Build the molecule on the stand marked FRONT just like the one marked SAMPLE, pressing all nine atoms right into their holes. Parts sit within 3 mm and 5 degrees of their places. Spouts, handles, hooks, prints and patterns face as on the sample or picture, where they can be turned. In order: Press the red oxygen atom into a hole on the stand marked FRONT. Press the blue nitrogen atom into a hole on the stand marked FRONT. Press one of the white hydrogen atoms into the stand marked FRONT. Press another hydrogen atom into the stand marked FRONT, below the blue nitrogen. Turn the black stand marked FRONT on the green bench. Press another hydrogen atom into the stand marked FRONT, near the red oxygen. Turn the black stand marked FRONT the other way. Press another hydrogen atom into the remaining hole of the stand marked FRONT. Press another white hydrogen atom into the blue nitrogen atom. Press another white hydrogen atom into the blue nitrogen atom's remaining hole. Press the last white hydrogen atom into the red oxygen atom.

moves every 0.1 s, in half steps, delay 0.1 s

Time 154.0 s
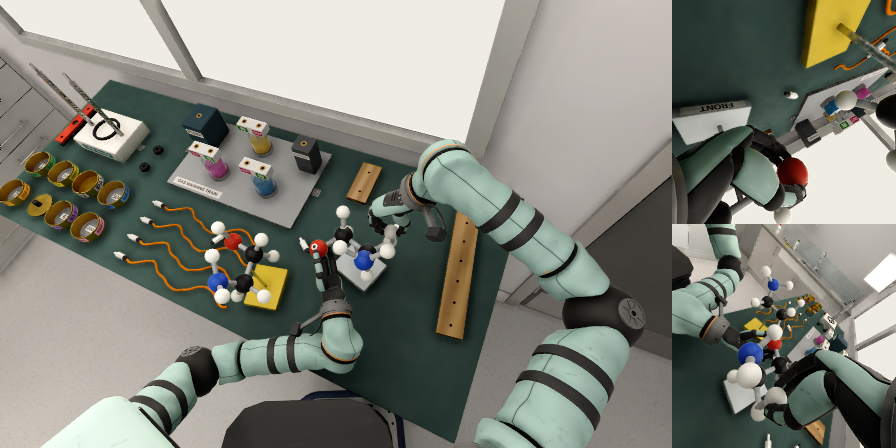C561 R503654331509599490405511530019t513523604i517554605m503554605e570632286 L470677329476446581487419442031t513483604i517439605m503439605e409681270

R403474499508482486500
R400486493511484486500e420486550
R401498485514484485500e418492543
R403508482515484484500e418494536
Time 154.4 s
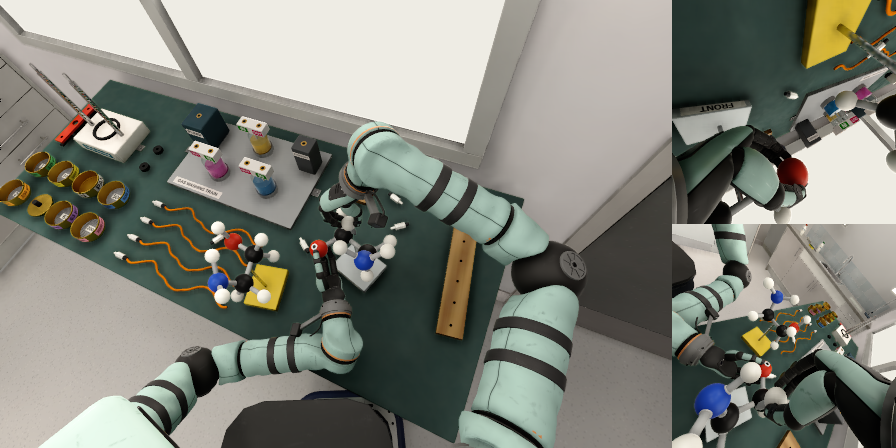C561 R485649332520598496404520519019t513523604i517554605m503554605e557628296 L470677329476446581487419442031t512483604i517439605m503439605e409681270

R408516479515486484500
R424522481512488487500
R446524485510490490500
R472522491506494495500
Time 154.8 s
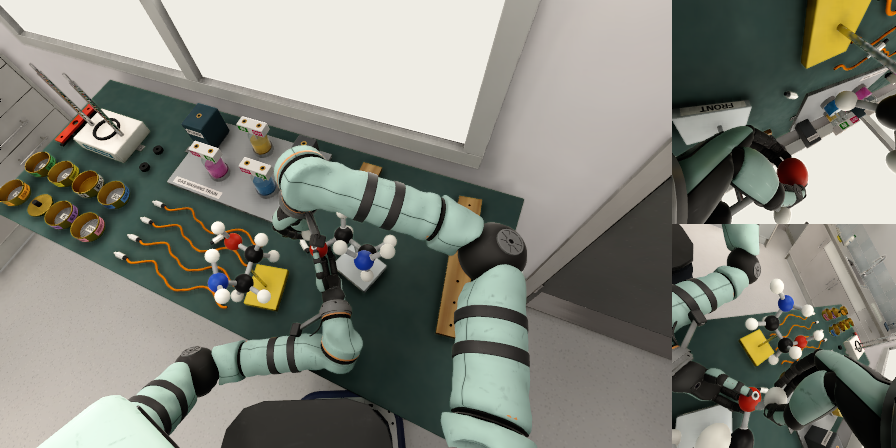C561 R466653328532594509405531511019t513523604i517554605m503554605e540626302 L470677329476446581487419442031t512483604i517439605m503439605e409682270

R491520496
R500514497
R501506498
Rt500516495
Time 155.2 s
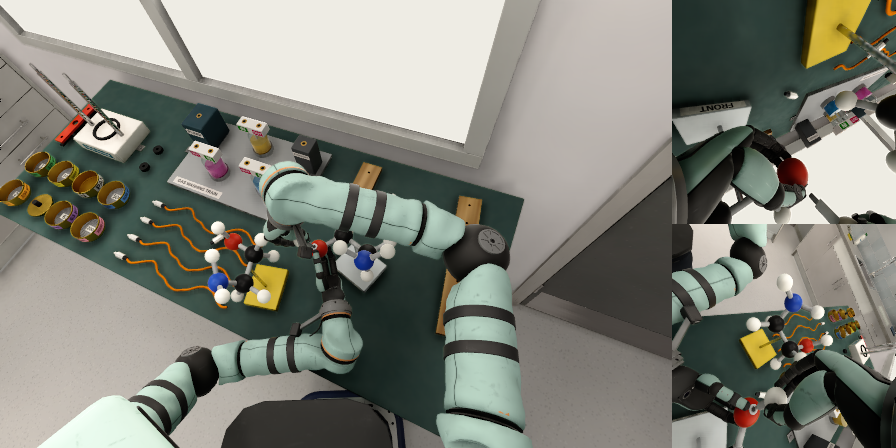C561 R463658328534593512406533510019t513523604i517554605m503554605e537628303 L470677329476446581487419442031t512483604i517439605m503439605e409682270

hold
R500498497501498498500
hold
R498498499500500500500
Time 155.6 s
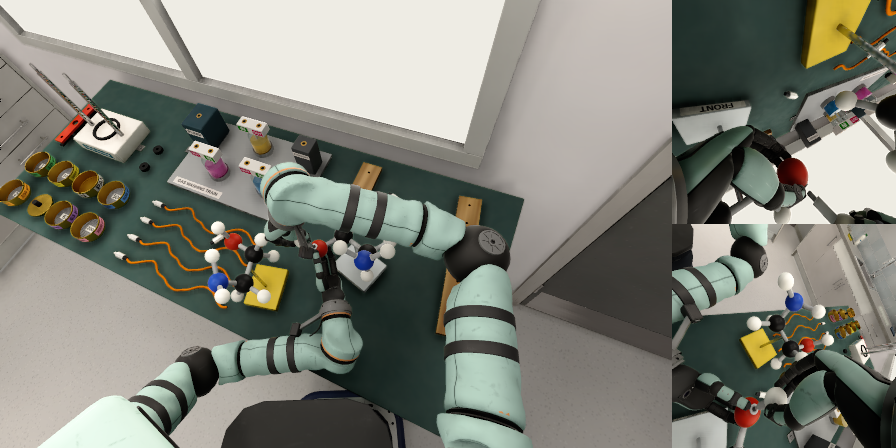C561 R463659328534593513406533509019t512523604i517554605m503554605e537629303 L470677329476446581487419442031t512483604i517439605m503439605e409682270

R503500500500500503500
R506504499499500504500
R506506499
R503506500499500502500
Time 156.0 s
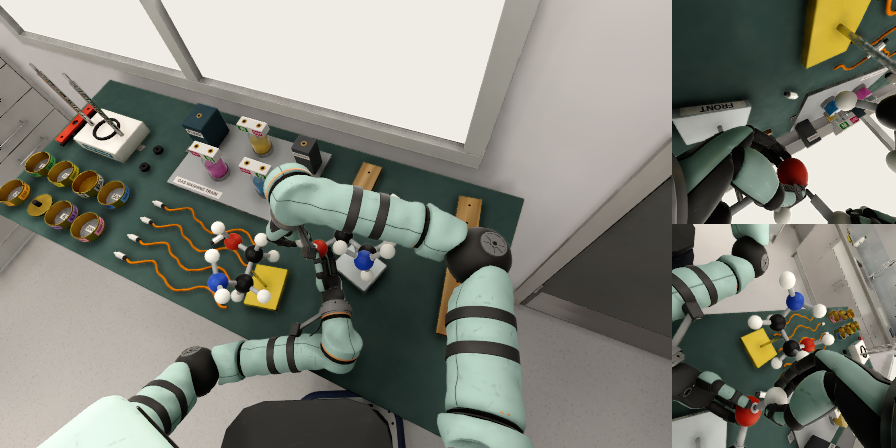C561 R464659328532594513405531509019t512523604i517554605m503554605e538630302 L470677329476446581487419442031t512483604i517439605m503439605e409682270

hold
R501502498 L498496499
hold
hold
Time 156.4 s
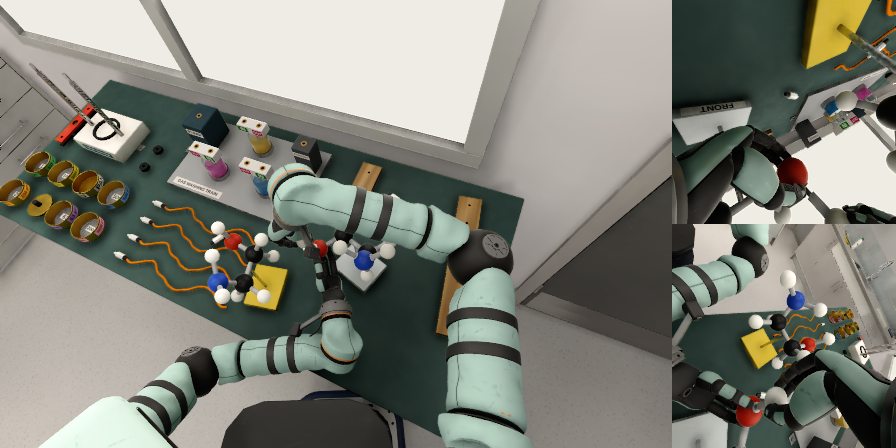C561 R464660328531594512405530509019t512523604i517554605m503554605e539631302 L470678329476446581487419442031t512482604i517439605m503439605e409682270

R503508500501500498500t502524492i500485494m501491496 L497492498498500499500t503475492i500518495m501510497e498494506
R507514500502502497500t503530488i499481492m501489495 L497488498497500498500t505463484i500526490m501514495
R508516499i499480492 L497484498497500498500i499528489m501515494
R508518499500502497500t503533486i499479492m501488495 L494482498m501516494
